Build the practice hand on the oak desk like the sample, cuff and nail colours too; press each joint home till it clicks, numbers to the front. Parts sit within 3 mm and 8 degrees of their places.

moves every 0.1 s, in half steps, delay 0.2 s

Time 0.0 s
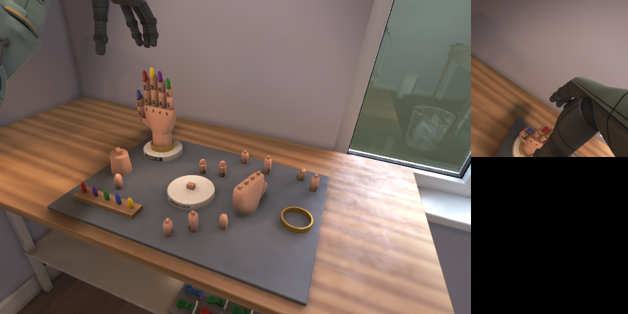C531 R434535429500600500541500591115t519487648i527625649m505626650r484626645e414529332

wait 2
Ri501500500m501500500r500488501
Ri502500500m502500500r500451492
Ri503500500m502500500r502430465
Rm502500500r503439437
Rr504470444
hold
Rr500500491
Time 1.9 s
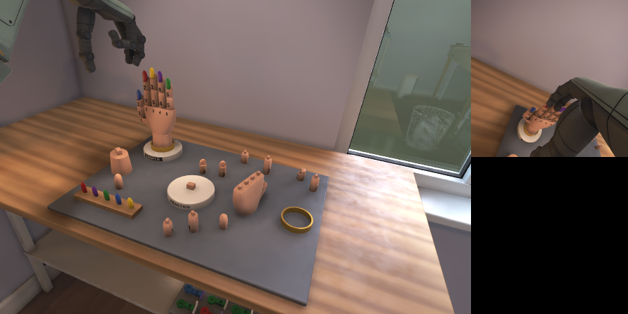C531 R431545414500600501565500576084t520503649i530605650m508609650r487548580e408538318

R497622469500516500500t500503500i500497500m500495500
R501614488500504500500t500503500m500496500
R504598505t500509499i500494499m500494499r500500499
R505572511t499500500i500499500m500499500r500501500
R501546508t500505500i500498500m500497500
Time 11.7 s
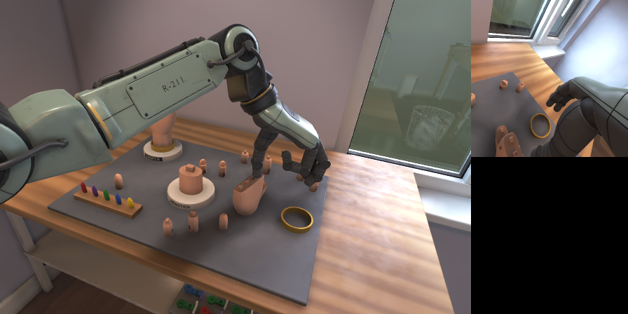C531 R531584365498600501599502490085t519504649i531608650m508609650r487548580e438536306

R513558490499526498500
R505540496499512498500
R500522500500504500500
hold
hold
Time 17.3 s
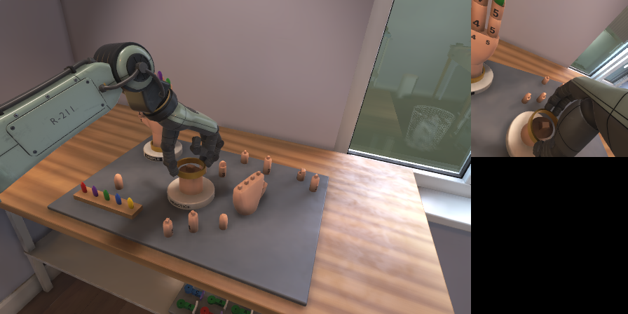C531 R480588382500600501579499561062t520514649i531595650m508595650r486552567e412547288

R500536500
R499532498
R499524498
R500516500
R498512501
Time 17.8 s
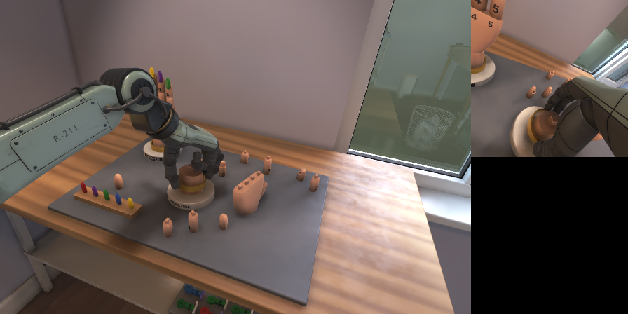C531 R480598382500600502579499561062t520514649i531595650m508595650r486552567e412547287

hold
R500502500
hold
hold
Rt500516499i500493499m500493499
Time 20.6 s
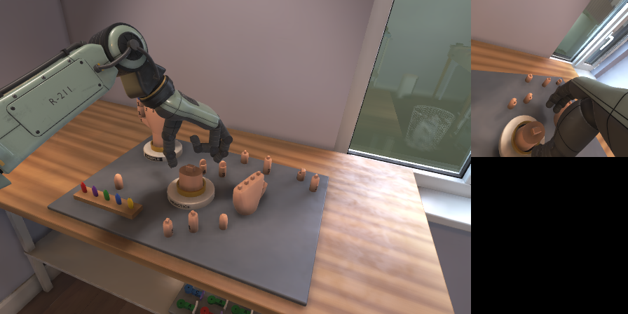C531 R483580380501600502595499531078t520508649i530605650m508605650r486548580e414546294

R586502473496580502500
R586518473498576501500
R578530474498564501500
R561534480497548499500
R534530487499526498500
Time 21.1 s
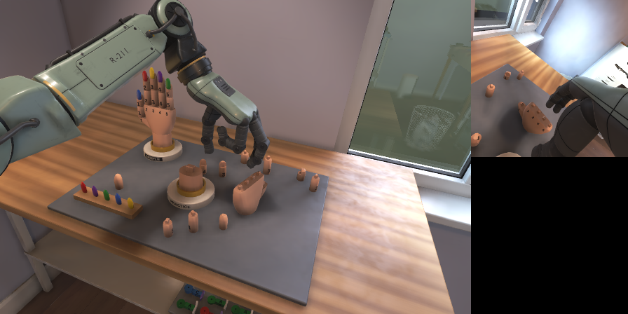C531 R504576374500600501591501458078t520508649i530605650m508605650r486548580e428537312

R511522495499510498500
R502510499
hold
hold
R500514500t500503500i500499500m500497500
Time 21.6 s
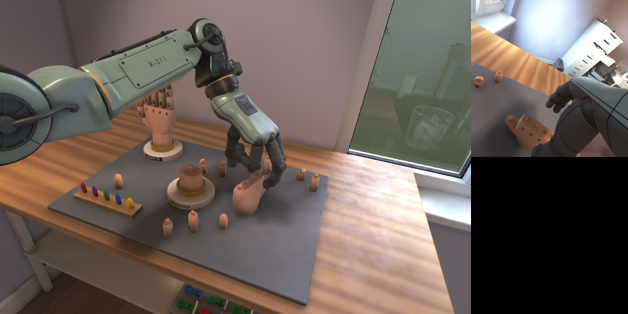C531 R513583371500600500578500438078t520508649i530605650m508605650r486548580e435533317

R500526500t500506500i500496500m500494500
R498536501t500509500i500492500m500491500
R498540501t500511500i500490500m500489500
R499534498t500511500i500490500m500494500
R499524498t500503500i500496500m500495500
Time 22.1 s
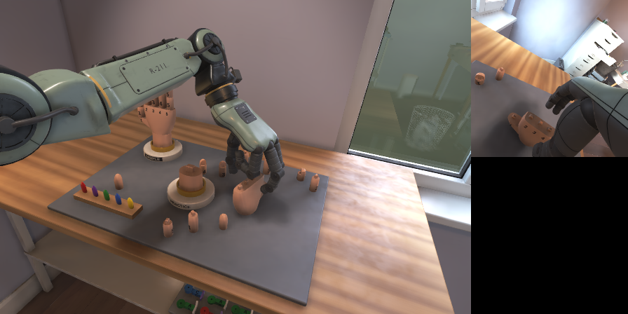C531 R513588371500600500578500438068t520513649i530601650m508599650r486548580e435533317

R500512500t500502500i500495500m500496500
Rt500498500i500498500m500499500
Rt500504499i500496499m500498499r500500499
Rt500501500m500499500r501500500
Rt500504500i500497500m500497500
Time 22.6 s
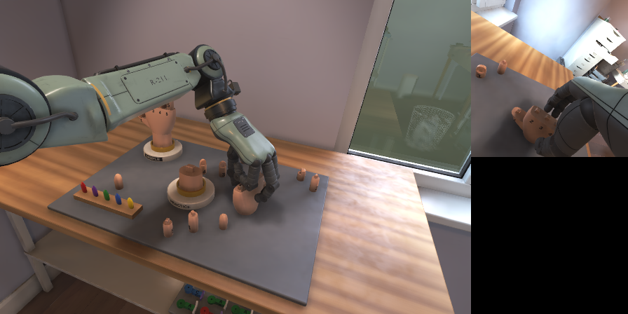C531 R512594371500600500578500438050t520521649i530590650m508590650r486548580e435533317

Rt500504500i500496500m500495500r500500501
Rm500495500
Rt500504500i500495500m500495500
Rt500503500i500495500m500495500
Rt500503500m500495500
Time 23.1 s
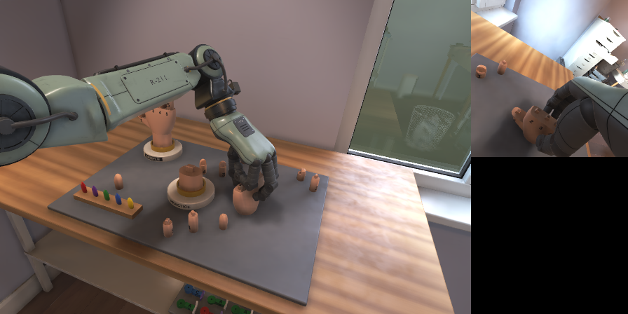C531 R512594371500600500578500438040t520526648i530585650m508585650r487548580e435533317

Rt499504500i500495500m500495500
Ri500495500m500495500
Rt500504500i500495500m500495500
Rt500504500i500495500m500495500
Rt500501500i500499500m500499500
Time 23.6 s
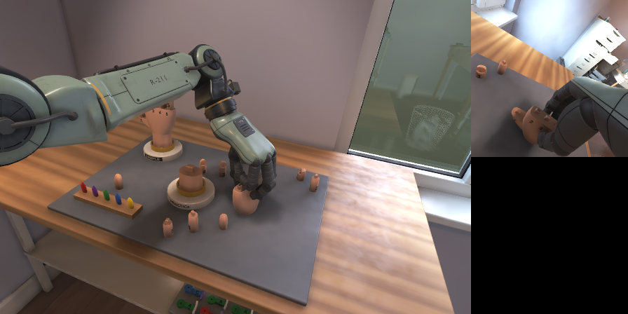C531 R512594371500600500578500438028t519531649i530578650m508577650r486548580e435533317

Rt501515496i499493498m500493497r500500498
Rt503531490i498486495m499487494r500500496
Rt505541484i498481493m499482491
R500498500t505539485m499482491r500500496
R500488500t505539484i497479492m499480491r500500497
R500476500500496500500r500500497
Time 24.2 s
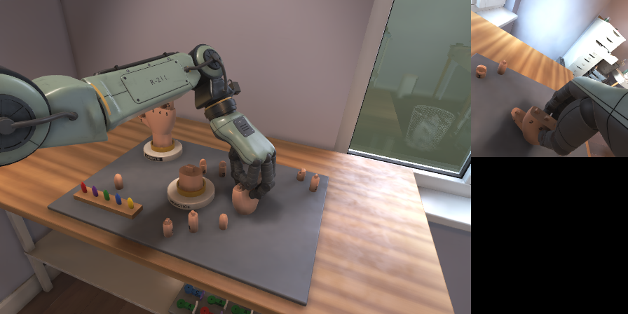C531 R512594371500600500578500438022t519534648i530575650m508575650r486548577e435533317

R498464501500482500500r500501497
R492456501500466500500
R483450505502450499500r500501497
R473450508500438500500
R465456511500432500500r500501497
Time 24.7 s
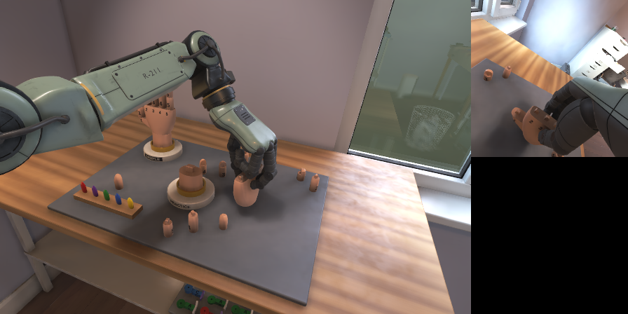C531 R512586371500600500586500450022t519534648i530575650m508575650r486549572e432535314

R462464513500430500500
R460470513500428500500
R458474514501428502500r500502498
R456476513501428502500
R456478515503428501500
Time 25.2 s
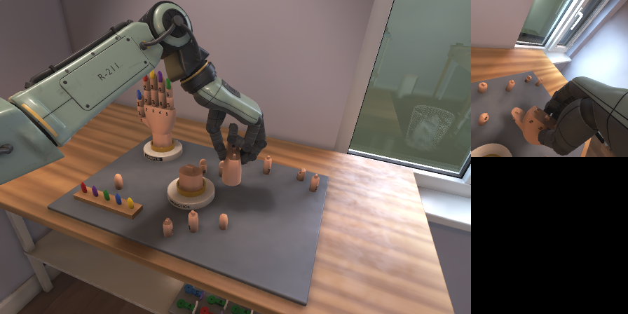C531 R502575374500600500599500512022t519534648i530575650m508575650r486550569e423543300

R454482516501430502500
R450484516501430502500
R448488516501434502500
R449492518501442502500
R459500516501456502500
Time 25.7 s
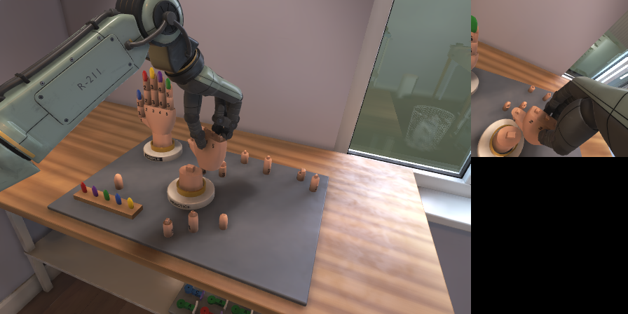C531 R489569379500600500568500573022t519534648i530575650m508575650r486552567e420545293

R472510510501470502500
R485520505499486503500
R496522500499496503500
R500514500
hold
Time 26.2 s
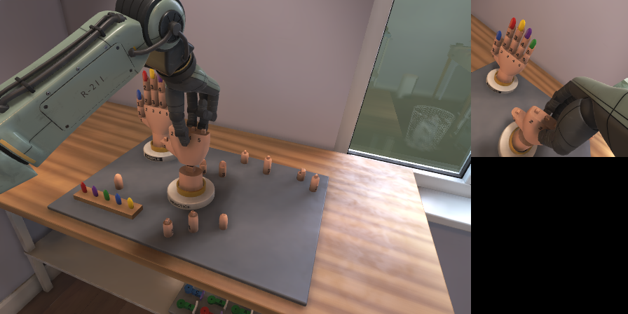C531 R480570382501600500538500593022t519534648i530575650m508575650r486552567e420545292

hold
hold
R502500499503500501500
R502502499503498501500
R502504499503498501500
R500506500
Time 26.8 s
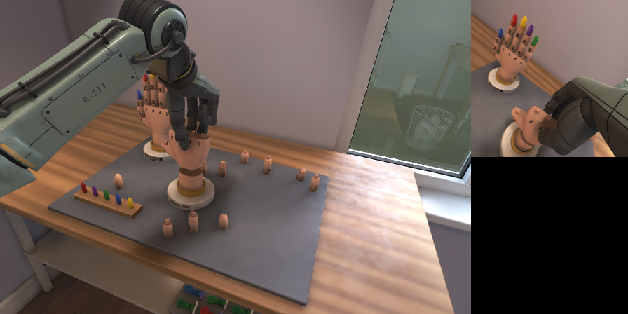C531 R480572382500600501537500593022t519534648i530575650m508575650r486552567e420545292

R500508500
R500508500
R500508500
R500510500
R500508500
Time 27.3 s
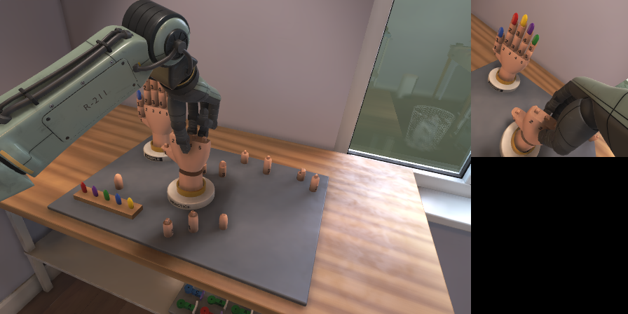C531 R480574382499600502536499593022t519534648i530575650m508575650r486552567e419546291

hold
Rt504539484
hold
hold
R500498500499498498500
R499500503
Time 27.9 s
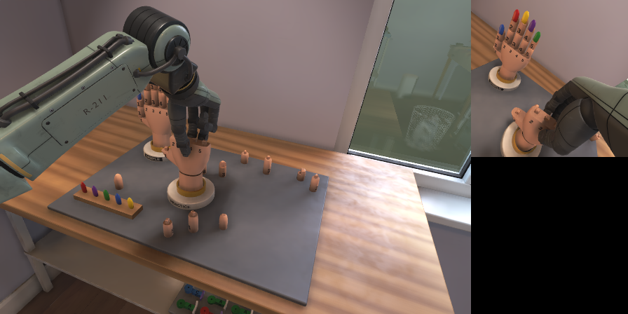C531 R480576382499600502536499593022t519534648i530575650m508575650r486552567e419546291

R499502503
R500506500
R500508500
R500510500
R500514500
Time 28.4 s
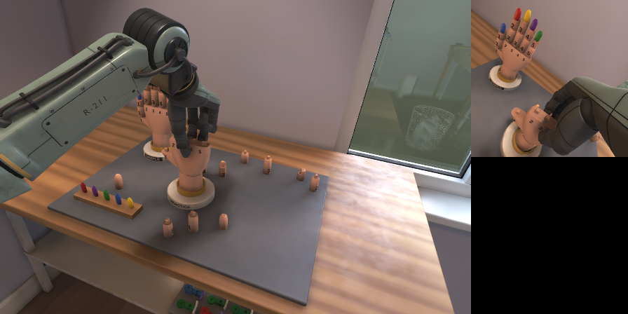C531 R480577382500600501536499593022t519534648i530575650m508575650r486552567e419546291

R500518500
R500522500
R500526500
R500530500
R500534500
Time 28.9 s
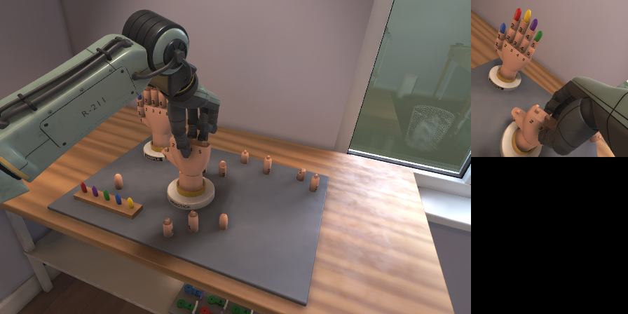C531 R480577382500600502536498593022t519534648i530575650m508575650r486552567e419546291

R500536500
hold
hold
R500518500t502521494i499489497m500490496
R500502500t500500501i500499500m500499500
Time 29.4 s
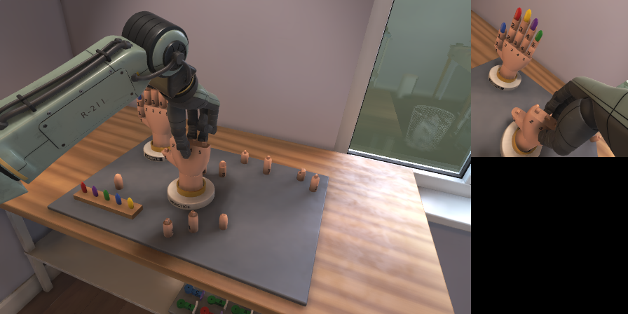C531 R480577382501600502536498593022t519534648i530575650m508575649r486552567e419546291

R500500500t500499500i500501500m500501500
R500498500
R499482498t500501499i500501500m500501500
R499462498t500500499i500501500m500501500
R500446500t500496500i500505500m500505500r500500501
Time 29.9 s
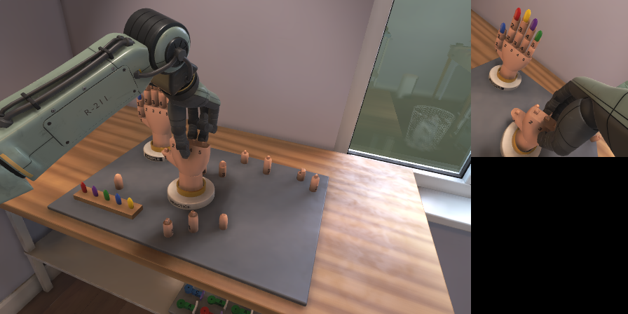C531 R480576382500600501536499593026t519531649i530577650m508576650r486552567e419546291

R500440500t500494500i500507500m500508500r500498505
R500450500t500496501r500498506
R500466500i500504500r500499506
R500484500r500499507
Rt500501500r500499506
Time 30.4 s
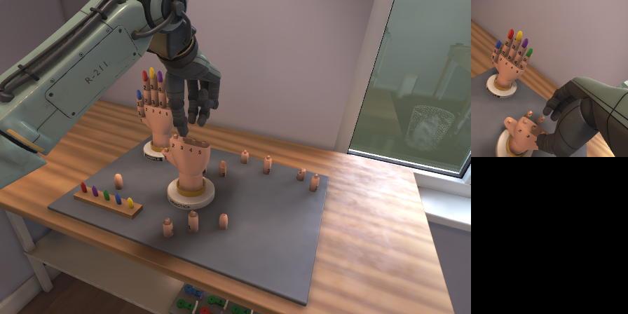C531 R480562382500600502536498593038t519527649i530583650m508584650r486550572e422545294

Rr500498505
R500500500
hold
Rt500496501i500506502m500496497
Rt500484502i497519503m499480484
Rt500470501i493531501m499472464
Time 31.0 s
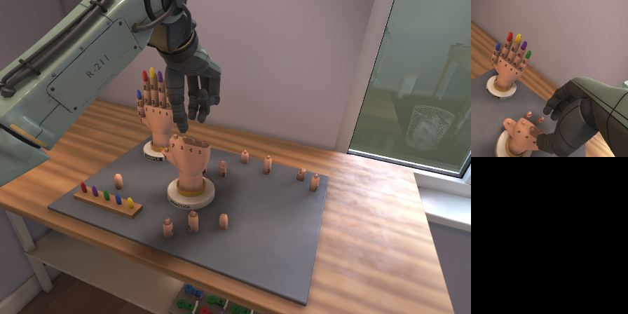C531 R480561382500600501536499593038t519527649i530585650m508584650r486548579e423544295

Rt500466498i493531497m500474448
Rt501474496i493522495m501487461
Rt500487497i495510497m501496480
Rm500499493
Rm500501495
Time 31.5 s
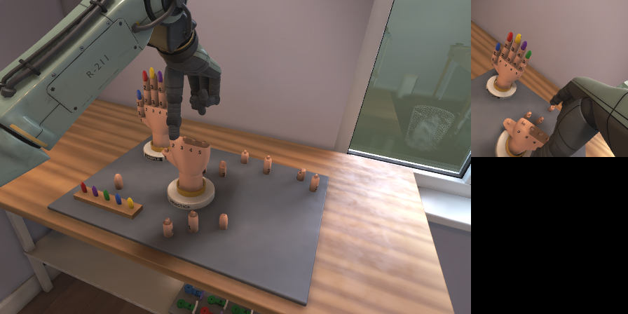C531 R480561382500600501536499593077t520490648i522620650m508552596r486548579e423544295

hold
hold
hold
R498494495500496500500t500506501i499493501
R496490486499492498500t500509501i499490501
R492502466498482496500t500511501i500488501
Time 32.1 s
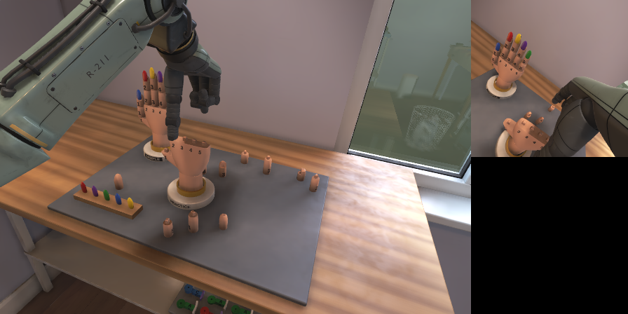C531 R480561382500600501536499593083t519487647i520625648m508553590r486548579e423544295

R488520448498470496500t500511500i500490500
R483538433499456494500t500511500i500490500
R481546427499444492500t500511500i500489500
R482552429498440490500t500511500i500489500
R484558435500440489500t500511500i500489500
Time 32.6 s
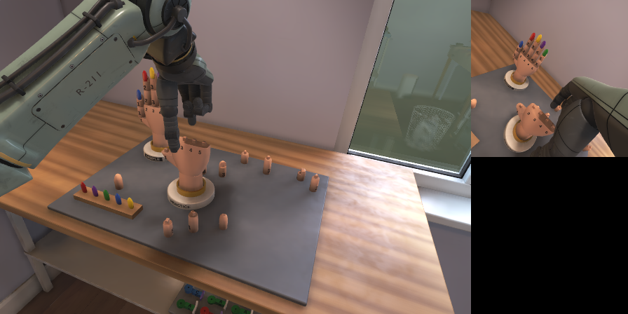C531 R477564371504600501512498599059t519503649i519609649m508553590r486548579e419546288

R484564439500438491500t500511500i500489500
R486568443500440491500t500510500i500489500
R489572457503448492500t500509500i500489500
R493570470502458495500t500509500i501489500
R497554484500474496500t500509500i500495500
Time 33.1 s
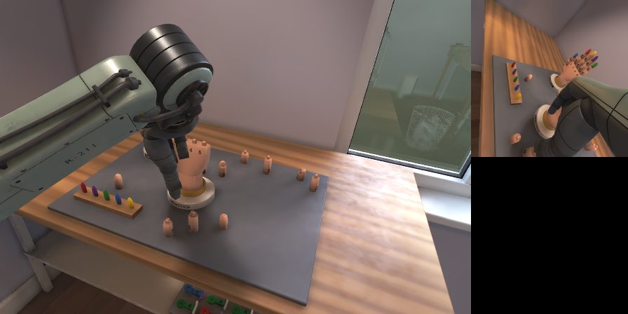C531 R473581353512599507455499589034t519519649i519592650m508553590r486548579e414548280

R499536494499488498500t500508500i500496500
R499518498t500503500i500497500
R500504500t500503500
Rt501508498i501491498m500500499r500500499
Rt500501500i500500501m500500501r500501500
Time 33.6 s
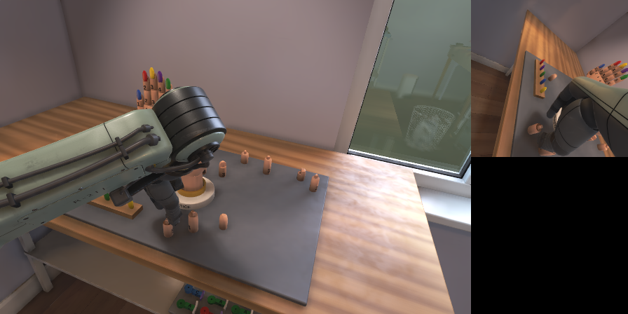C531 R472594349513599511436500577018t519531649i520582650m508553589r486548579e414548280

R500502500t500505499i500496499m500499500
R501510502t500497501i500503501m500500501r500500501
R501518502500498500500i500501500
R500526500
R500530500t500499500
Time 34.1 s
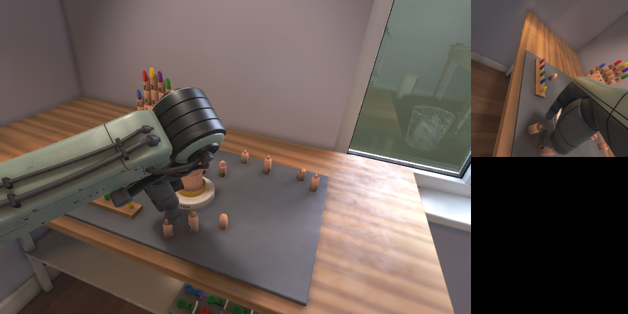C531 R472595349513599511436500577011t520535648i521577649m508552590r486549579e414548280

R500524500
R500516500
R500508500
hold
hold
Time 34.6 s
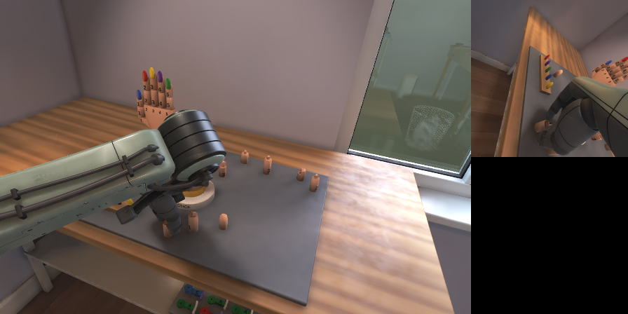C531 R472602349513599511436500577014t520533649i521579650m508552590r486548580e414548280

Rt500501500i500499500
Rt500505500i500496500
hold
Ri500496500
Rt499504500i500496500
Ri500496500
Rt500504500i501496500
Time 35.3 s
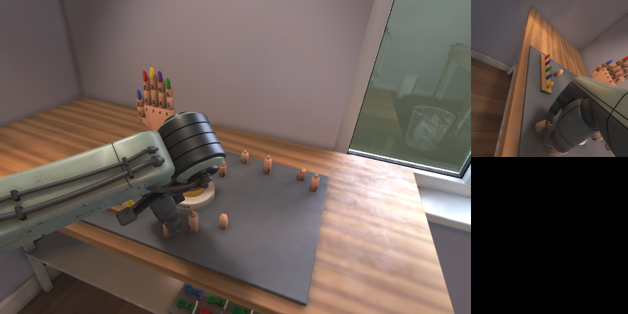C531 R472602349513599511436500577008t520537648i521576650m508552590r486548580e414548280

Rt501500500i500499500
Rt501506498i501493498m500500498r500500498
Rt502513496i502487496m500499496r500500496
Rt502517494i503483494
R500488500499502498500m500500496r500500496
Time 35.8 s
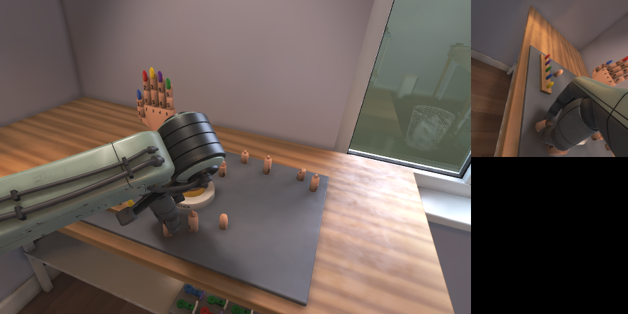C531 R472602349513599511436500577005t519539649i521573650m508553590r486548580e414548280

R498472501499506498500t502517495m500500496r500500497
R493452499500520500500m500500496r500500497
R491438500500538500500i502484494m500500496r500501497
R494432507500554500500m500500496r500501497
R498432516500562500500
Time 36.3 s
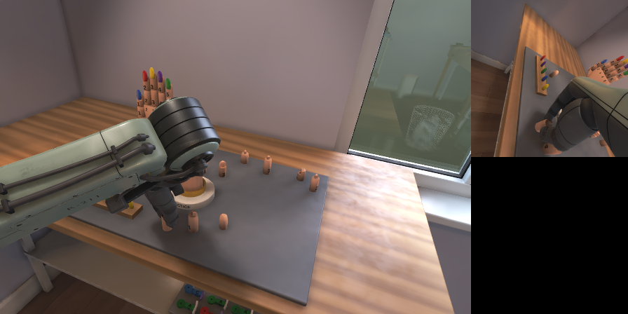C531 R471596349515598510442501581002t519541648i522571650m508552583r487548574e412548278

R505438526500564500500m500500496r500501497
R512446532502562499500
R517452534502562499500
R518456536500562500500m500501498r500501498
R521460539500560500500
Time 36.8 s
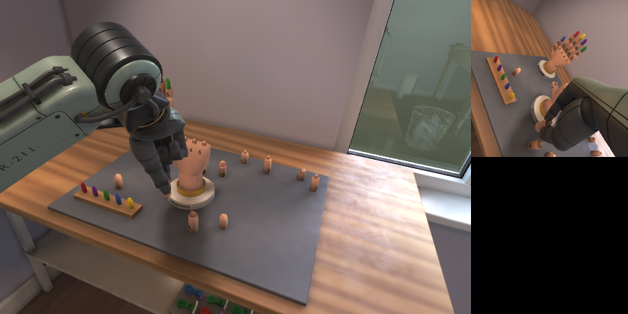C531 R472578354518598500495501600002t519541648i521571650m508552578r486550569e404549274

R523462542502560499500
R527462547502564499500
R531464550500566500500
R535464554500564500500
R536468556499560498500
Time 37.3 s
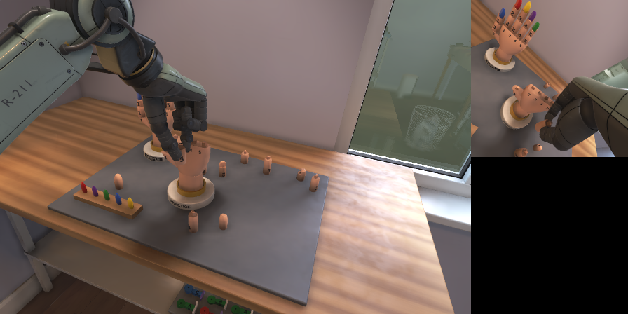C531 R479567365514599490553501585003t519541648i521571650m508553576r486551567e410548282

R531480550499548498500
R523492538500532500500
R513508520500516500500
R504518505
R499514498
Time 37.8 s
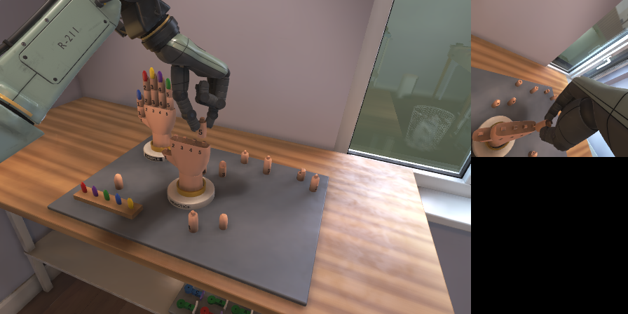C531 R487560378508598484587501549003t519541648i521571650m508553576r486551567e420543303

hold
hold
R500500500502502499500
R500502500503510497500
R497504499504516494500
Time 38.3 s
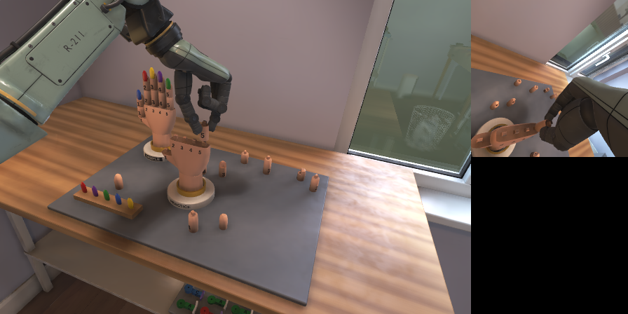C531 R488563379508598484588501547003t519541648i521571650m508553576r486551567e420543303

R497506499502512495500
R500508500
R500510500
R500512500
R500512500
